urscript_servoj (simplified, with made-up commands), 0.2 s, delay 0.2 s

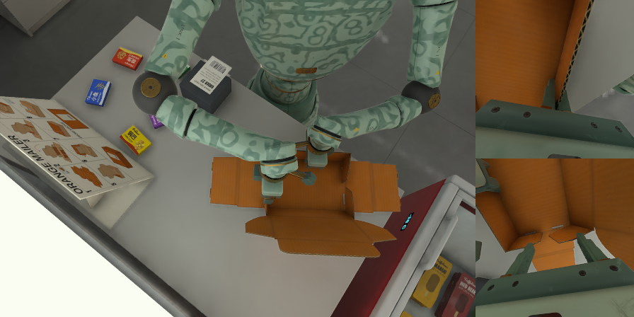R joints 82 31 -92 98 106 -99 13, 470 -124 94, 2 -1 -100, 100 -8 3, 83. L joints 47 12 -69 98 88 -126 22, 374 10 15, -1 -1 -100, -100 8 1, 2. Torso joints 355. Base. Camera 687 -222 970, -31 2 -95, 3 100 1
right: servoj([1.4271, 0.5378, -1.5996, 1.7029, 1.8431, -1.7319, 0.2309])
right: rq_move(63)
left: servoj([0.8236, 0.2056, -1.2046, 1.7135, 1.5360, -2.1965, 0.3828])
left: rq_move(249)
set_torso([0.355])
set_base([0.000, 0.000, 0.0000])

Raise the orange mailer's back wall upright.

right: servoj([1.4136, 0.5572, -1.6187, 1.7835, 1.8288, -1.7217, 0.2896])
right: rq_move(106)
left: servoj([0.8127, 0.2024, -1.2015, 1.6935, 1.5153, -2.1767, 0.3539])
left: rq_move(250)
